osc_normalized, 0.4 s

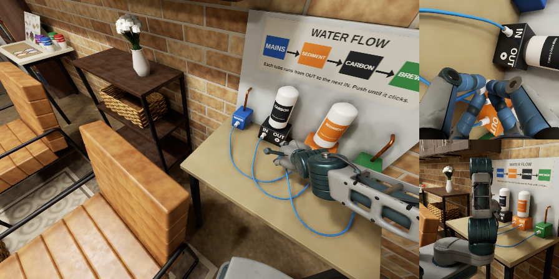R 555 134 116, 71 17 -68, 63 -59 51, 11, tips 0 -20 156, 7 0 157, 0 10 158, -20 0 156. Base. Camera 13 200 656, 62 32 -72, 46 -89 0

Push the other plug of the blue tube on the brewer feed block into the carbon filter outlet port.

[0.335, 0.273, -0.164, -0.008, -0.007, -0.413, 1.00, 0.000, 0.000, 0.000, 0.000, 0.000, 0.000, 0.000, 0.000, 0.000, 0.000, 0.000, 0.000, 0.000, 0.000, 0.000]
